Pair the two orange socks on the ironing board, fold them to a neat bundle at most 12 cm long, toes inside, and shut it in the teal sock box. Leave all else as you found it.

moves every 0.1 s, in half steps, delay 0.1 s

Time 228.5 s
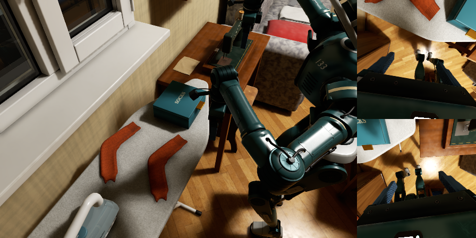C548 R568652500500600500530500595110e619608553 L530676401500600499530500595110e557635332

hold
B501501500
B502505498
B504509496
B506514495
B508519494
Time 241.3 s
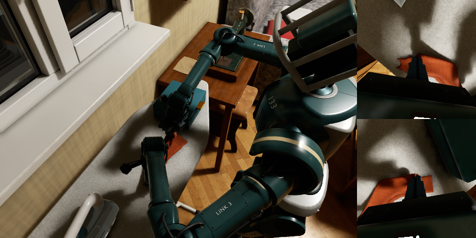C548 R490712421484598513569502572003e540635470 L472712363485599499482498598003e497647291

R523518493 L523518493
R516512496500500500533 L516512496500500498533
L508506497
R502502502
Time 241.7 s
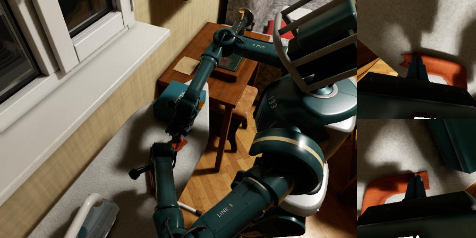C548 R495716419484598513570502572006e541636471 L477716362485599499482498598003e499648290

hold
hold
hold
hold
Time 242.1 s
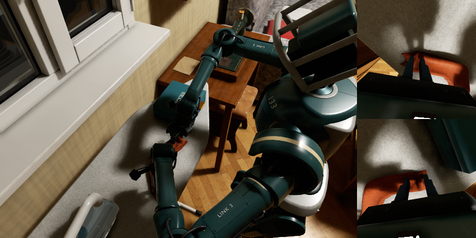C548 R495717419484598513570502572036e541636471 L478717362486599499482498598020e499648289

hold
hold
R502500500 L500500498
R502498502 L500498496
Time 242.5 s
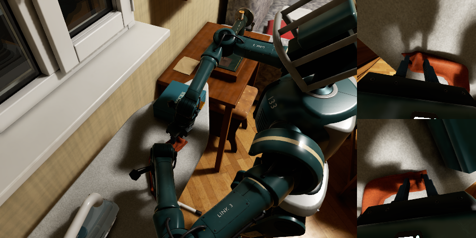C548 R495717419484598513570502572036e541636471 L478717362486599499482498598036e499648289

R502486504 L501490496
R505472505 L501478494
R509454507 L501460492
R518442512500498498532 L503448490500500498524
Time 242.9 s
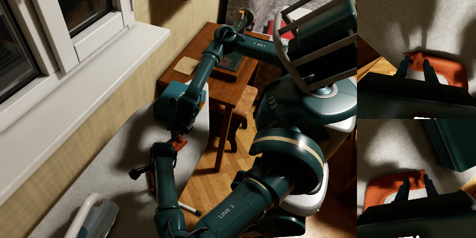C548 R496713420484598513569502572036e541634472 L478713360486599499482498598036e500647288

R533438520498494496500 L503448492501502492500
R550444530496488497500 L503456494502502486500
R563450537496486497500 L503472496508502485500
R568454544498484498500 L505490495514504486500
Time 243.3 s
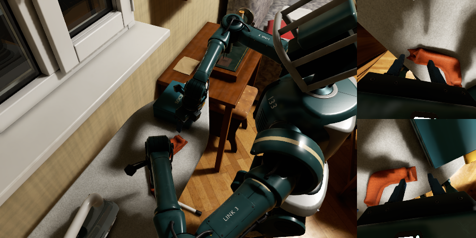C548 R505700425484598510565502576061e547627480 L478703359493600501483498599060e501644286

R566464558502482504500 L505504493517504492500
R562478577509482509500 L505510493518502498500
R558490592514482516500 L504508498512500501500
R552494594516480518500e591488567
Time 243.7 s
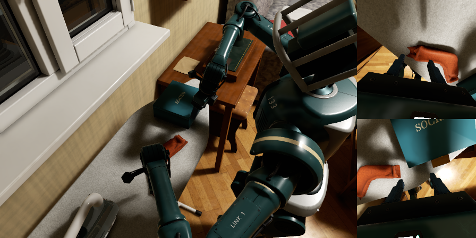C548 R519693438478597511555502584068e561621495 L480704358498599513485487598060e506644281

R542496577514484514500e581490552
R531498555509490511500
R516500528505494505500
R505500509502498502500
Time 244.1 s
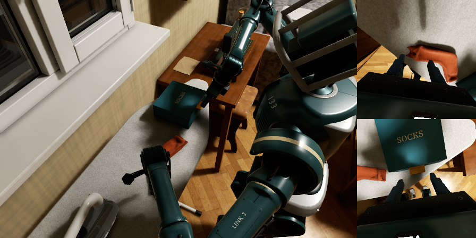C548 R527693452467593516545501589068e578620506 L480704358498599514485486598060e507644280

hold
hold
R496512502505500507500 L500516502
R493524505508502515500 L500532504
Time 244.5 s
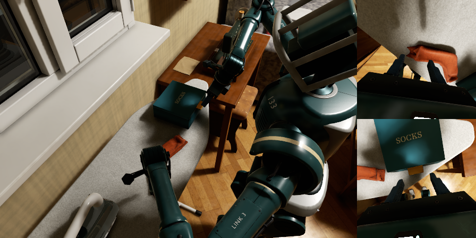C548 R527693453466592517545500589068e579620507 L479704358497599514485486598060e507644280

R487536508511502523500 L500552504
R483542508513500527500 L499562506500498500500
R483542508511500521500 L501558506
R483536508505500511500 L500544504
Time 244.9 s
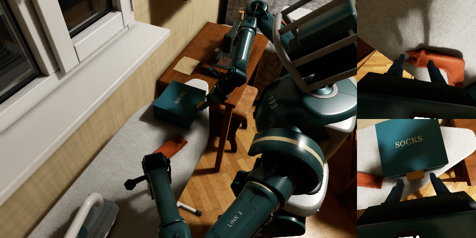C548 R524701455452584525546500589068e575626506 L480716359498599513484486598060e506646281

R485528508 L500528500
R489520505500500500480 L500516500500500500460
R494510503500500500500 L500508502500500500460
L499506504500500500460
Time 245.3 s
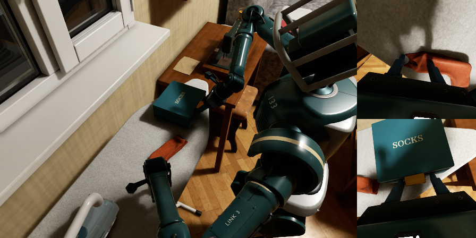C548 R522706456449582526546500589063e573630506 L480720359497599513484487598054e505648283

L499506508502500500460
L497504510502500500460
L498502512
L498502512
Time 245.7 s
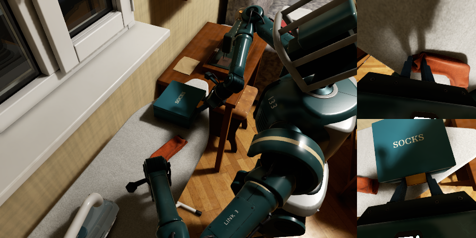C548 R522706456449582526546500589050e573631506 L479721361497599513484486598018e504649283

L498502512e489496511
L498502512
L498502514
L498502512
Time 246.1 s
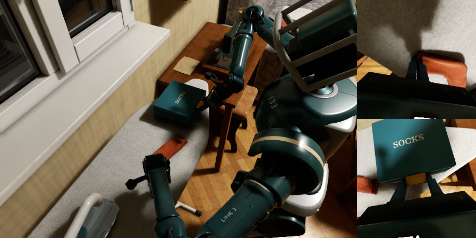C548 R522706456449582526546500589050e573631506 L479721363497599514484486598004e502649286

L497502510
L499500510
L499492510
L499482508
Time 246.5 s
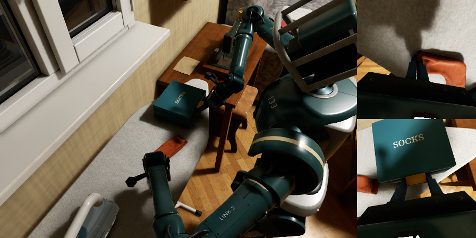C548 R522706456449582526546500589050e573631506 L479721365497599514484486598004e501649287

L497474508
L499470508
L499474508
L499482506
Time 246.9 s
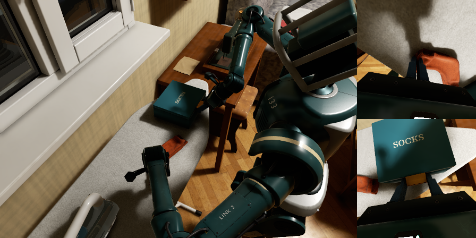C548 R522706456449582526546500589050e573631506 L478715367497599514484486598004e500648288

hold
L500498500
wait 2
R498490502502500504500 L499492508494500499500
R496476502503500508500 L496486519490502497500
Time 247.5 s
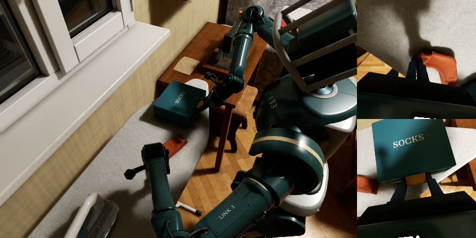C548 R522706456449582526546500589050e573631506 L478714367497599514484486598004e500647288

R493458505505500511500 L494478533481504496500
R489442507508502515500 L495472543475508497500
R483432508508502519500e508464497 L496476547474516499500
R477430511509500521500 L497484545476524499500
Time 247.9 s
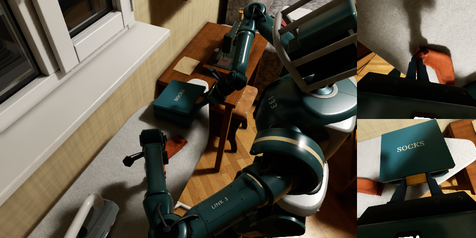C548 R520698457443577530545500589050e574627506 L477709374500600501486499599004e492647299

R473430513511500521500 L499490540478530499500
R469432514511500521500 L501494540478532501500
R464436517511500521500 L505500540478532503500
R460440519511500521500 L509504539476532503500
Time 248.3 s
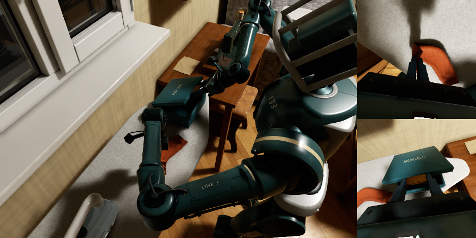C548 R515683460433565535546500589050e577620506 L477707383498599484507516599004e485646317

R456446522511500521500 L513508537476532505500
R456452522509500521500 L512512535476530505500e491492578
R456458522508500517500 L512516533476524505500e495486577
R458464521508500517500 L512518531477516507500e500484579
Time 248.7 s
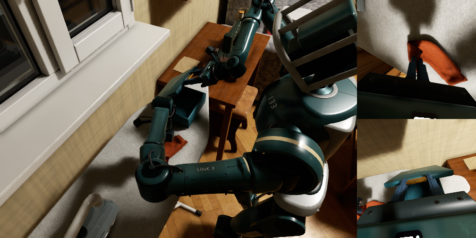C548 R506672464424552539546500589050e579617506 L479708391490594469528533590004e483645333

R458470519508500517500 L509520527477508509500e504480582
R458474521508500515500 L509522521477502509500e508482580
R454476522508500515500e491496495 L506518517483500506500e510490561
R454480522508500515500 L503512512488500503532e507492541
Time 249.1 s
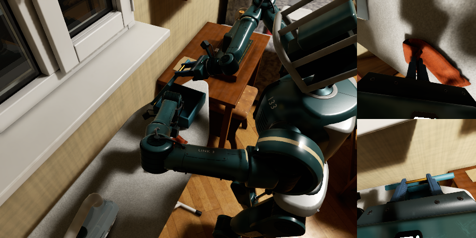C548 R497665469419541541545500589050e579617505 L482712396481587454531550581004e484641351

R454484522508500515500
R454488522508500515500 L502504502
R452492522508500515500e480502488 L500500500
R452496520508500515500e469448460 L500498502
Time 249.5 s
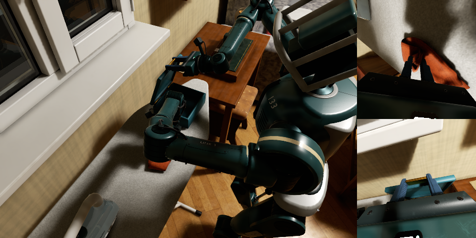C548 R487661474415529543545500589050e577618505 L482714398480584449530554578025e485640356

R454500518508500513500e455392417 L500492504
R458500519507502511500e447378384 L503484510e503480512
R470498518505502507500e460418404 L506474517e506466519
R479496513503502506518e477464444 L511464527502504498524e506466519
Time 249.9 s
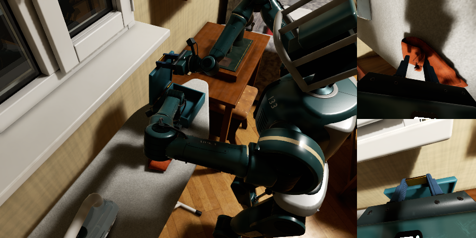C548 R478660478412517545545500589050e569601490 L483712399480584450531554578036e485639357

Re489488475 L521462538509510493500
R498498502502502500500 L530466545517518490500
L537478552526528485500
R502502498 L543488557534534480500
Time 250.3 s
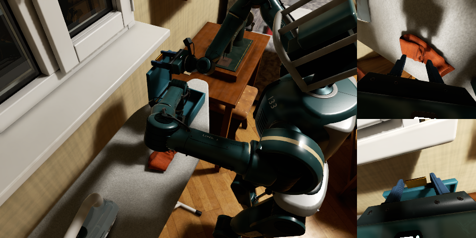C548 R475659480412514546546500589068e565596483 L487705406480588456538548579057e486633359

R511500495 L545494553534536478500
R523498491 L540496545530532480500
R541494491500498498500 L530498535525524487500
R554494497497496494500e544484527 L521498524515516492500
